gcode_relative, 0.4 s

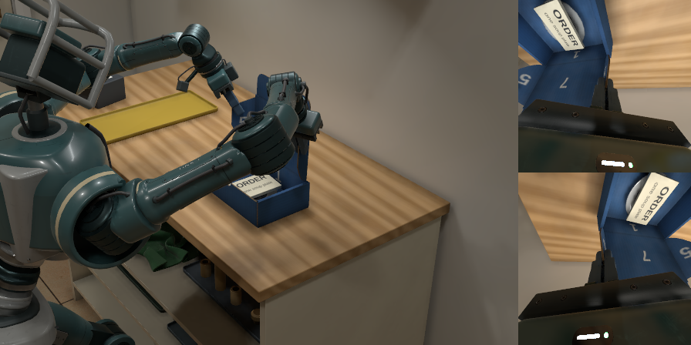R 568 -125 177, 42 23 -88, -45 89 2, 2. L 568 124 179, 42 -24 -88, 46 89 -2, 2. Base. Camera -385 -1276 964, 51 70 -50, 81 -59 0

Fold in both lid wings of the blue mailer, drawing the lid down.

T1 G91 G1 X-5.7 Y9.8 Z-0.5 A-0.2 B-1.2 C-15.4 S0.3
T2 G91 G1 X-5.4 Y-10.4 Z-0.7 A0.0 B-1.1 C15.0 S0.0
